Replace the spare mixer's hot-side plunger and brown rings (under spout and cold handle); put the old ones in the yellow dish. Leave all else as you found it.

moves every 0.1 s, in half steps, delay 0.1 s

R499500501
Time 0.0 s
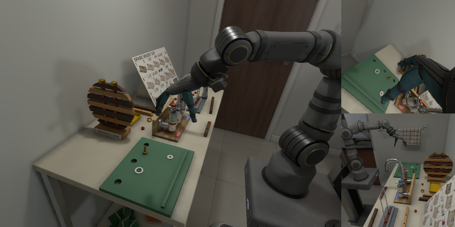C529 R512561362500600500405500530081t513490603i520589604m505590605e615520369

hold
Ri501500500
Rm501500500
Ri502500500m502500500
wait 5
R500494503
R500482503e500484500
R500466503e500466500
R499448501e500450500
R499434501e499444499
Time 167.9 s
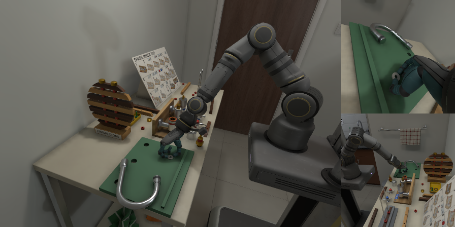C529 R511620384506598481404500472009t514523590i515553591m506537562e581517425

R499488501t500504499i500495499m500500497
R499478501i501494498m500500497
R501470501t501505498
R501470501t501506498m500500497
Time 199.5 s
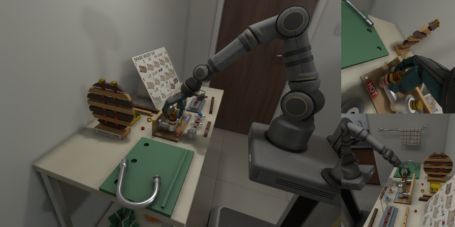C529 R513599426502600501401502484034t513516604i520562605m506563605e599505424

R499494504497366503500
R499498504499362501500
R499500504499362501500
R500504503500362500500
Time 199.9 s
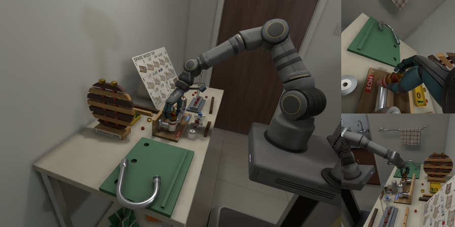C529 R512597426500600500439500421034t513516604i520562605m506563605e594519439

R503504503500362500500
R503504503501362499500
R503502503501362499500
R501500501501362499500
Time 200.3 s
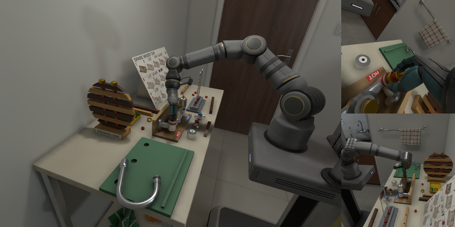C529 R512598426499600500512500401034t513516604i520562605m506563605e579534440

R503500500500390497500
R501498499500432497500
hold
hold
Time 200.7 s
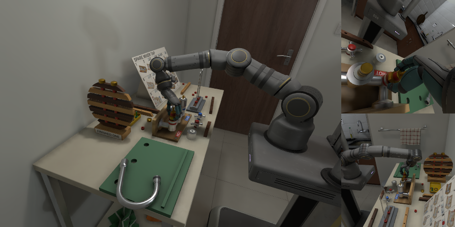C529 R512598426500600499562500422034t513516604i520562605m506563605e570540434

hold
hold
Rt500503500i500498500m500497500
Rt500505500i500496500m500495500
Rm500495500
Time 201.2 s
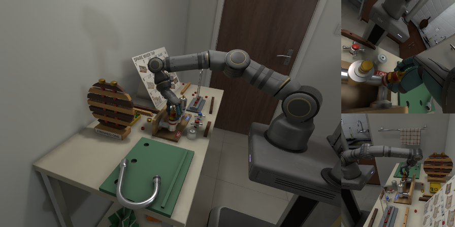C529 R512598426500600500565500424032t513517604i520561605m506562605e569541433

Rt500504500i500496500m500495500
R501500501t499501500i500502500m500495500
Rt500506499i499498500m500497499
Rt501516496i499493499m499493497
Rt502525491i499488497m499489495
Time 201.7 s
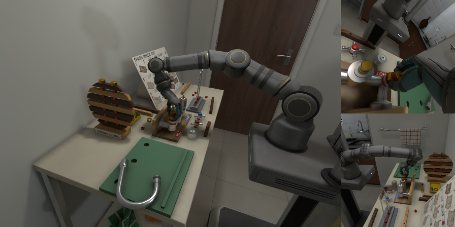C529 R513598426500600500565500424026t513520604i520559605m506558606e570541433

R500500500500508500500t502525491i499488497m499488495
R500500500501546501500t503526491i499487497m500486495
R500500500501588501500
R501500501500620500500
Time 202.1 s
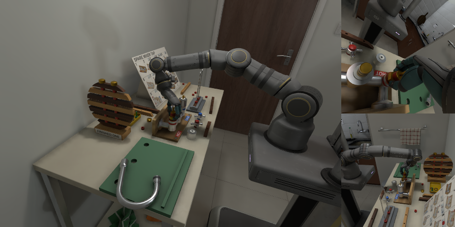C529 R512598426499600501549501413023t513522604i520558605m506557605e573538436

R501500501499634499500i498488496
R500500500499638499500
R500500500500640500500
R500500500499640501500
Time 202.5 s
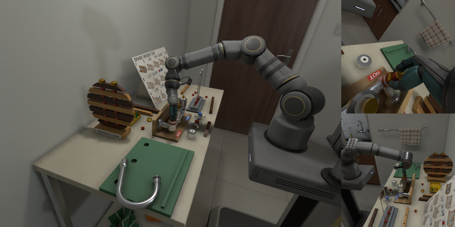C529 R512598426500600501486501401023t513522604i520557605m507557605e584529441

R500500500499640501500
R500500500499638501500
R500500500500636500500
R501502501500630500500
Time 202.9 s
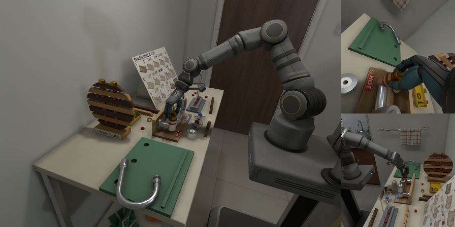C529 R512598426501600500414501448023t512521604i520557605m506556605e599511432

R503502500500624500500
R501500501500604500500
R500500500501582501500
R500500500501566501500e481484409
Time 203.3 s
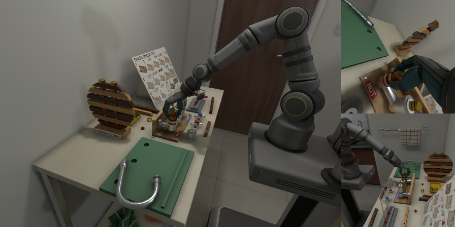C529 R513598426501600500400501508023t512522604i520558605m507557605e598502413

R500500500501556501500t505526490
R500500500500554500500
R500502500500554500500
R499500499501560499500e475508406
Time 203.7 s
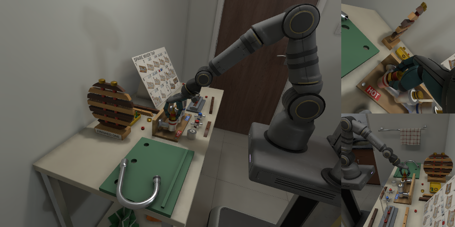C529 R513598426500600499407501536023t513522604i520558605m507557605e596501403

R499500499501566499500
R499500499504570498500
R497500500504584498500e466530409
R497498500504604498500
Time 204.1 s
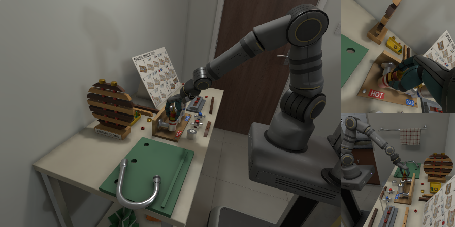C529 R513598426500600498430502572023t513522604i520558605m507557605e590504386

R497498500504622498500
R497498500504632498500
R497498500504636498500
R497500500503638500500
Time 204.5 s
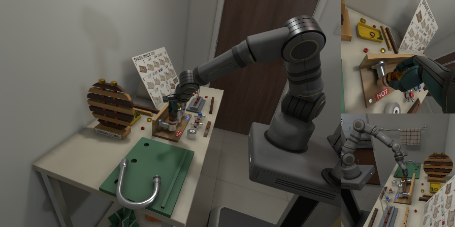C529 R513598426500600499484501599023t514522604i520558605m506557605e584510376

R497500500501638499500
R497500500501638499500
R499500499500610497500
R499500499500568497500
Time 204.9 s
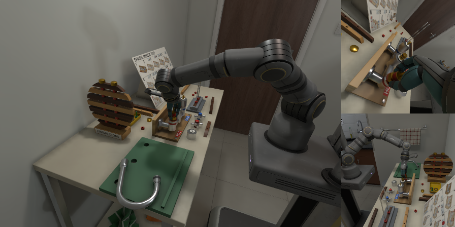C529 R513598426498600500558501581023t512521604i520557605m506557605e570524375

hold
hold
hold
hold
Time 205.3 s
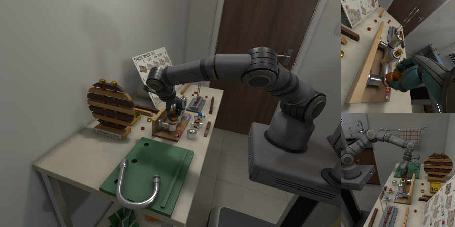C529 R513598426499600500574501567023t513522604i520557605m506557605e565530378

R499500501501500499500t504519494i499492498m498490496
R499500501500502500500t501506499i500498500m499497499
Rt500499500i500501500m500501500
R499500501500492500500t500499500i500501500m501501500
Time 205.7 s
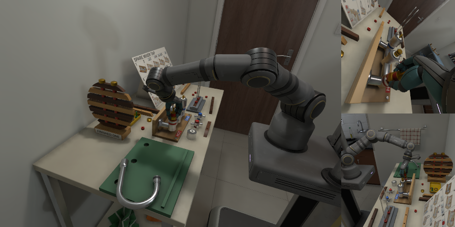C529 R513598426499600500574500567025t513521604i520558605m505558606e565530378

R499500501500456500500t500498500i500501500m501501500
R499498501500414500500t500498500i500502500m501502500
R501498501500384500500t500495500i500504500m500505500
R503498500501370499500t500496500i500504500
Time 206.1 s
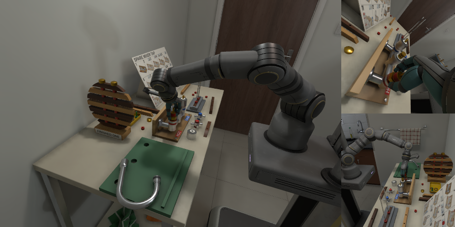C529 R512598426499600500546501589031t513518605i520561605m507561606e571523374

R503500500501366499500t500498500i500502500m499502500
R501500499500364500500i500499500
R500500500500364500500i500499500
R500500497500368500500
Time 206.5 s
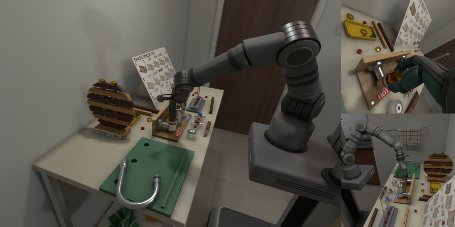C529 R513598426500600500481500598035t512516605i520563605m506563606e581513374

R501500499500382500500
R500500497499398501500
R500500500499410501500
R499498501499422501500
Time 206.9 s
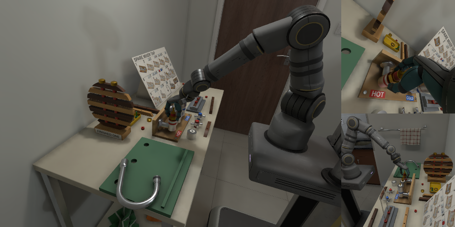C529 R513599426501600500425501566035t512516605i520563605m506563606e590504385

R497496503499434501500e528488591
R497496503499442501500
R499496501500446500500
R499496501500446500500
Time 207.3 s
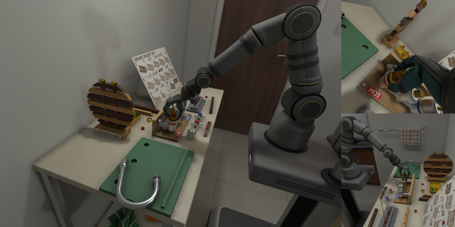C529 R513599426501600500405501530035t512516605i520563605m506563606e595501404

R499496501500438500500e524510592
R499496501499426501500e521520601
R496496502497416503500
R496496502497400503500
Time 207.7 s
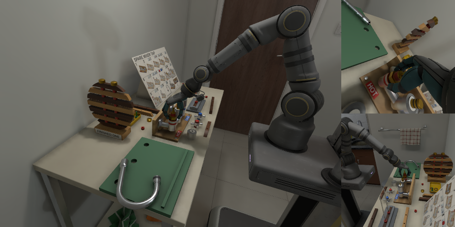C529 R513599426502600501400502492035t512516605i520563605m506563606e599503419

R497494503497384503500
R499496504497372503500
R500498503499366501500
R500500503499366501500
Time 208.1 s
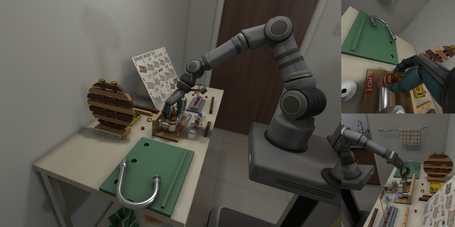C529 R512598426501600500421501438035t512516605i520563605m506563606e599511433

R500502503500366500500
R503502503500366500500
R503502503501366499500
R503502500500396497500
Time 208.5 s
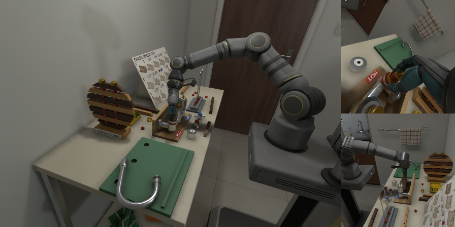C529 R512598426499600500486500401035t513515605i520563605m506563606e589526442

R503500500500436497500
R503500500
hold
hold
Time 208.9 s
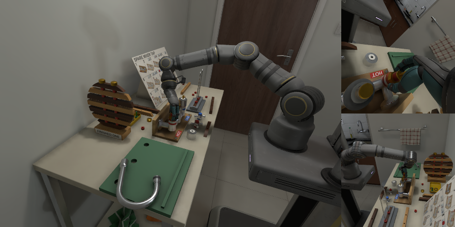C529 R513598426500600500523500403035t513515605i520563605m506563606e579534440

hold
Rt500504500i500497500m500495500
Rt500505500i500495500m500494500
Rt500505500m500494500
Rt500505500i500495500m500494499
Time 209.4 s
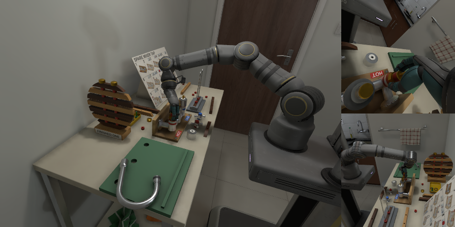C529 R513598426500600500523500403028t513519605i520560605m506559606e579534440

Rt500501500i500499500m500498499
Rt501512497i499495499m499494497
Rt502522493i499490497m499489496
Rt503527490i498487496m499487494
R499498501500514500500t502525491
R500498500500550500500t502526490i498486496m499485494
R500498500500590500500
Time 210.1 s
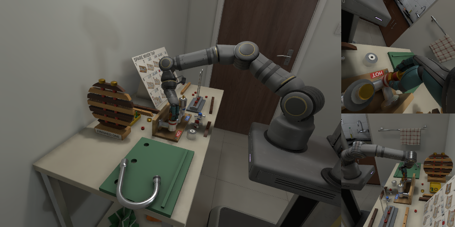C529 R513598426500600500520500402023t513522604i520558605m505557605e579534440

R500498500500618500500m500486495
R500498500500632500500
R499498501500636500500
R500498500500636500500
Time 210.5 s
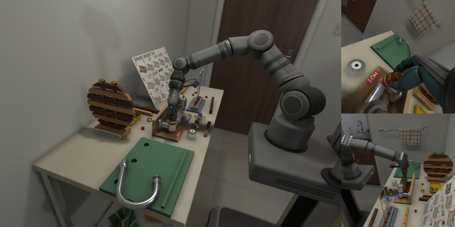C529 R513598426501600501457501410023t513521604i520557605m506556605e591523441

R499500501500636500500
R501500501501632501500
R501500501501620501500
R501502501501606501500
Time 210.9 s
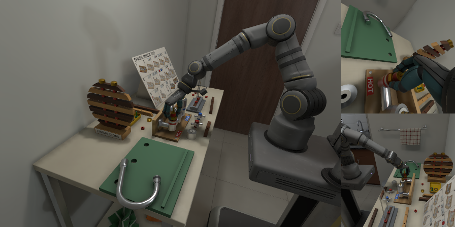C529 R513599426501600500407501464023t511521604i520557605m506556605e599509431

R501500501501592501500
R501500501501578501500
R501500501500564500500
R501500501500556500500t505526490e479494413
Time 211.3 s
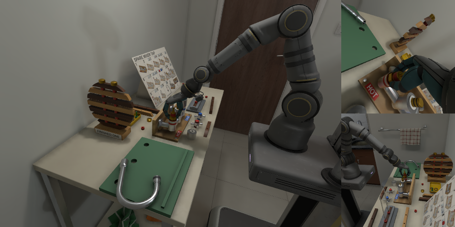C529 R513599426501600500401501515023t511522604i520557605m506557605e597502412

R501500501500552500500
R501500501501554499500
R500500500501564499500e473512405
R500500500503572497500
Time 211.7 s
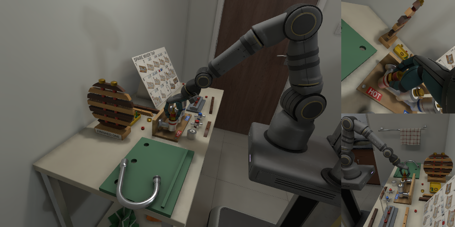C529 R513599426500600498413501549023t512522604i520558605m506557606e593501395

R500500500504580498500e469526406
R499498501504596498500
R499498501504612498500
R499498501504626498500
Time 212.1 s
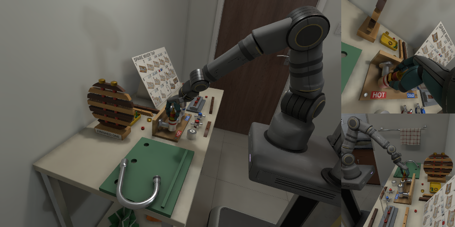C529 R513599426500600498448502586023t512522604i520557605m506557605e588506380

R500498500504632498500
R500498500503634500500
R500498500501634499500
R500498500501634499500
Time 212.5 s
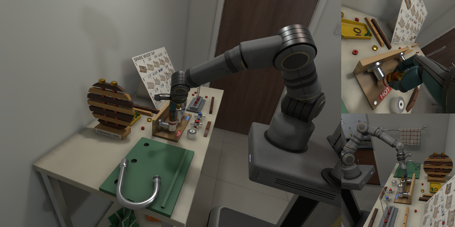C529 R513599426499600499512501599023t512521604i520557605m506557605e579515373

R500500500499630499500
R500500500499596499500t505526490m498485494
R500500500499556499500
hold
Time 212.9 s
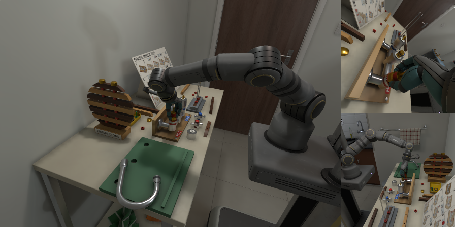C529 R513599426500600500572501569023t513522604i520557605m505556606e566530377

R500498500500506500500
hold
hold
R500498500500500500500t501515496i499492498m500493497
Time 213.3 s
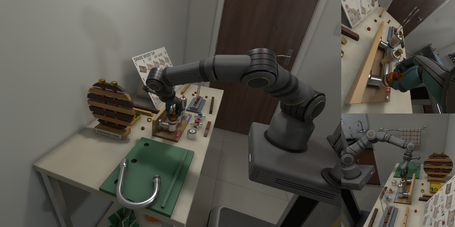C529 R513599426500600500574500567023t514522604i520558605m504556605e565530378

R500498500500502500500t500501500i500499500m500499500
R499498501500500500500t500499500i500501500m500501500
R499500501500492500500t500499500i500501500m500501500
R499500501500456500500t500498500i500501500m500502500
R500500500500416500500t500498500i500502500m500502500
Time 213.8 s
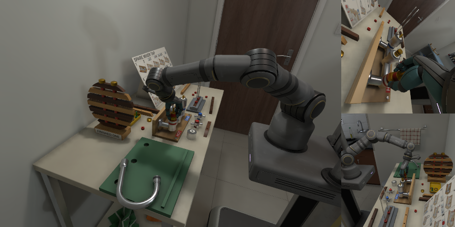C529 R513599426500600500574500568027t514520604i520560606m504558606e565530378

R501498501500384500500t499495500i500505500m500505500
R501498501500370500500t499497500i500503500m501504499
R501498501500366500500i500501500
R500500500500364500500
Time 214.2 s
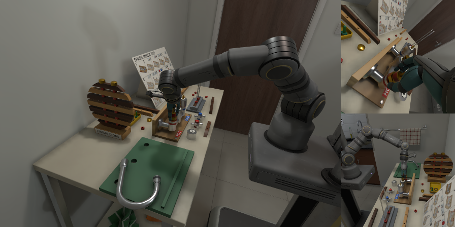C529 R512598426500600500528500596035t514516604i520564606m504562606e574520373

R501500499500364500500t499500500
R501502499500368500500
R501502499500382500500
R500500500499398501500
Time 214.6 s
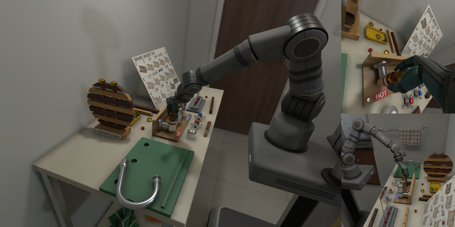C529 R513599426501600499454501589035t513516604i520563606m505563605e586508378

R500500500499410501500
R499496501499422501500
R499496501500434503500e528486591
R497494503501442501500
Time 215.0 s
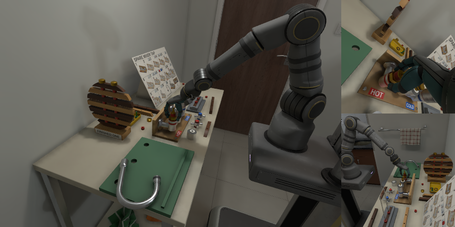C529 R513599426501600499415501552035t513516604i520563606m505563605e592502394

R499496501500446500500
R497496503500446500500e524504587
R499498501499440501500
R499498501499428501500e524522601
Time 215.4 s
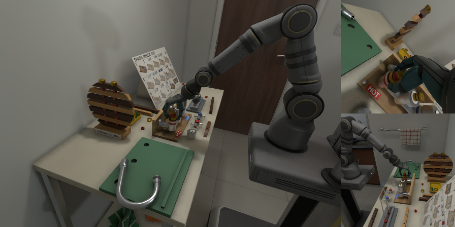C529 R513599426501600500403501523035t513516604i520563606m505563605e596501408

R499496501499418501500
R496494502497402503500
R496494502497386503500
R497494503497374503500
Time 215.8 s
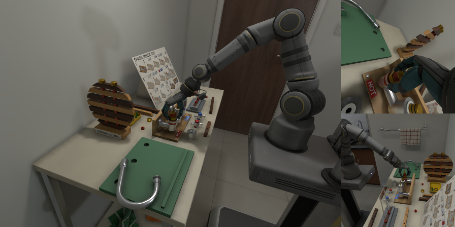C529 R513599426502600501402502480035t513516604i520563606m505563605e599505424

R499496504499368501500
R502500504499366501500
R502502504500364500500
R503502503500364500500
